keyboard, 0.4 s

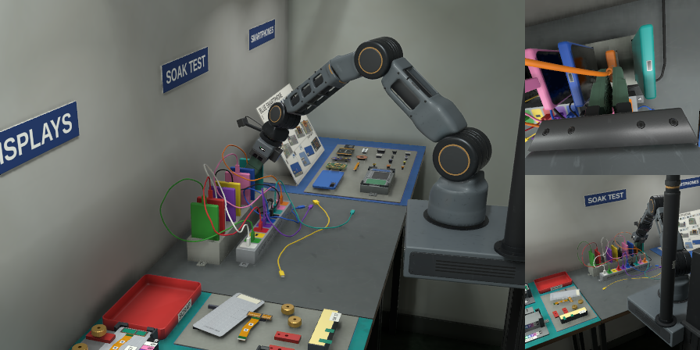R -27 657 1897, -47 87 14, 30 1 95, 6. Base. Camera 802, 0 34 94, 100 0 0

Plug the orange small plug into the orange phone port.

> f16 s1 x6
